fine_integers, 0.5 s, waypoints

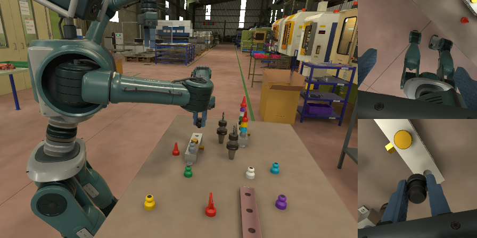R 492 6 104, -1 -1 -100, -64 77 0, 26. L 314 160 416, 0 0 -100, 0 -100 0, 110. Base. Camera 108 -860 457, 30 89 -34, 95 -31 2
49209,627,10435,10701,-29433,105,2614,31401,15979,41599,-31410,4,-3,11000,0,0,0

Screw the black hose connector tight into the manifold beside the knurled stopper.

49261,2715,10635,12276,-28893,197,82,31397,15948,41609,-31418,5,-2,11000,-19,22,-1
